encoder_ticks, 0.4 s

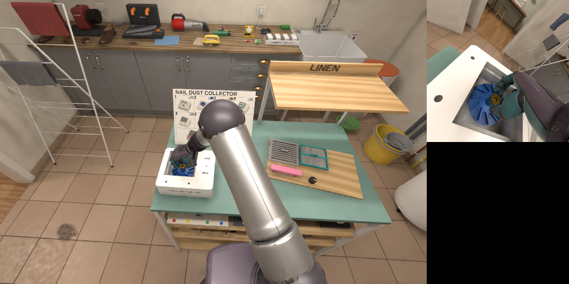R joints -30 61 -7 83 -106 -38 61, 526 331 61, 1 0 -100, 10 99 0, 31, tips 15 24 125, 24 69 126, 7 70 125, -10 40 66, -22 40 59. Torso joints 805. Base. Camera 20 159 847, 64 3 -76, 4 -100 0
1710,2743,1963,2991,844,1611,2742,31,15,24,125,24,69,126,7,70,125,-10,40,66,-22,40,59,805,0,0,2048

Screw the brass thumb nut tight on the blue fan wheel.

1701,2901,1917,2633,516,1161,2566,31,15,24,125,24,70,126,7,70,125,-10,40,66,-21,39,60,805,0,0,2048
